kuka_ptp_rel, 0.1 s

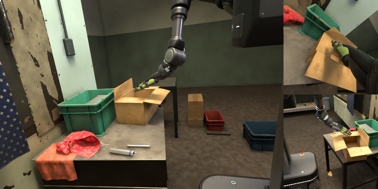R joints 129 39 1 130 14 50 -34, 415 -224 624, 8 -2 -100, 94 -34 8, 25, tips 54 94 69, 29 132 87, 5 140 92, -18 133 87, -41 113 77. Torso joints 604. Camera 248 524 861, 26 -92 -28, -96 -24 -10

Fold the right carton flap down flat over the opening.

PTP_REL {A1 4.27, A2 3.38, A3 -7.34, A4 -0.98, A5 -9.19, A6 -3.27, A7 1.28}
GRIP(24.6)
